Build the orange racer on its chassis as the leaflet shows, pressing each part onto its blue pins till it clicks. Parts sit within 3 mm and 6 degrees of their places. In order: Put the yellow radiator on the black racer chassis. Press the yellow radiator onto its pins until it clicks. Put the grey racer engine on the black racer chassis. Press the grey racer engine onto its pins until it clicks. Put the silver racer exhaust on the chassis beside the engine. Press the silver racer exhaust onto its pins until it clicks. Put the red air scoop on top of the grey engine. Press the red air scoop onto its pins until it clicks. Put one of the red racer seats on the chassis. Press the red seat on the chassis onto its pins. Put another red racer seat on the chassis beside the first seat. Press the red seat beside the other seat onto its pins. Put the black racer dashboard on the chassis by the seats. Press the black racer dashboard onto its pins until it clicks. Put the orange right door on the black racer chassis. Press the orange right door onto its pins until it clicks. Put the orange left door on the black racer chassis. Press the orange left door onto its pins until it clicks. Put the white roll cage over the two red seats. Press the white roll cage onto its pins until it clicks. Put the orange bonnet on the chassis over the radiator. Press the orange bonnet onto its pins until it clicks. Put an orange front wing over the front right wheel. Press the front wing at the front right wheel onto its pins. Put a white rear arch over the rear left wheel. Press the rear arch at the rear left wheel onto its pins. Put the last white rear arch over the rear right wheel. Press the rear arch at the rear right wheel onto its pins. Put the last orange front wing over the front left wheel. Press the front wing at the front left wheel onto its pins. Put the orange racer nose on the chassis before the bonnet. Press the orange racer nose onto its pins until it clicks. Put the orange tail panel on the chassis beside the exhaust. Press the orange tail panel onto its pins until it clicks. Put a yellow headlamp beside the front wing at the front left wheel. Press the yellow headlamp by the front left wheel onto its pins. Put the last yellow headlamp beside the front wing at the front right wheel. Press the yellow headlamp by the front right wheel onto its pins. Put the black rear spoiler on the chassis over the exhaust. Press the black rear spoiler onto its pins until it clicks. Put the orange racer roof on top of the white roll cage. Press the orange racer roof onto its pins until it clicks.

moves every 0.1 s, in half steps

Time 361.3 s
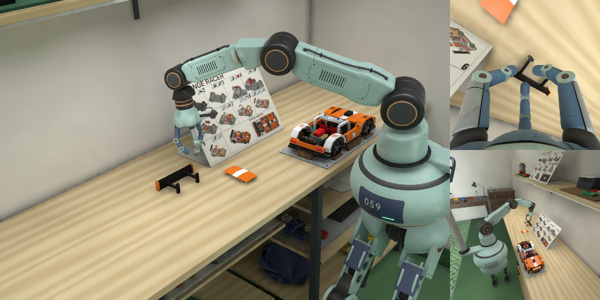C527 R466702652511599489442497418032t500475647i521512646m479512646e538615631

R475512493499436510500m498501500
R475514493499430510500
R472514495501430513500
R472512495501428513500
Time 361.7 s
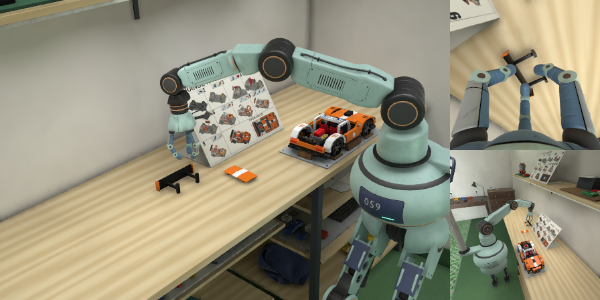C527 R461704651508599493483494402036t500474647i522513646m478513647e536619629

R473512493501426511500
R473512493504428509500
R472514495504428507500
R474512495504432507500
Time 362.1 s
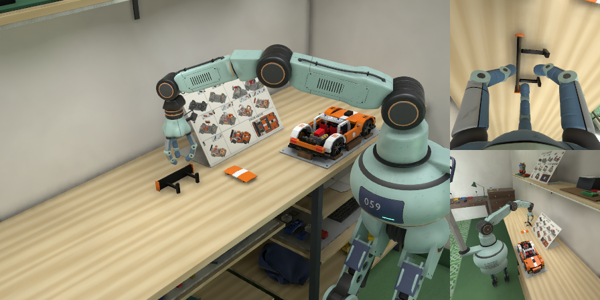C527 R455708650503600498544497410036t500474647i522513646m478513647e534624627

R477512494504440507500
R483518495503456505500
R488522497501472502500
hold
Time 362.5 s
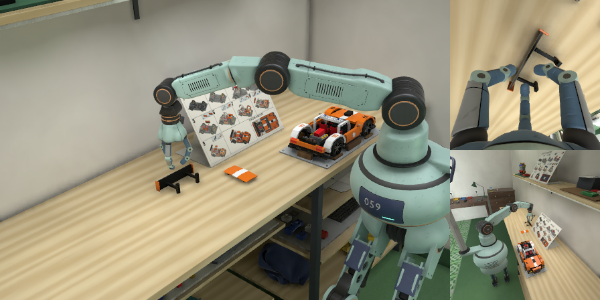C527 R451711649500600501573501431036t500474647i522513646m478513647e533629626

R500504500
R500500500500500500500
hold
hold
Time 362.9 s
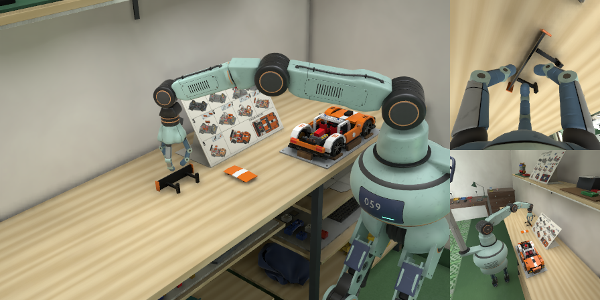C527 R451712649500600501573501432036t500474647i522513646m478513647e533629626

R501514502499502502500
R503528503499502504500
R504534501
R500534500t500506500i496498500m504498500
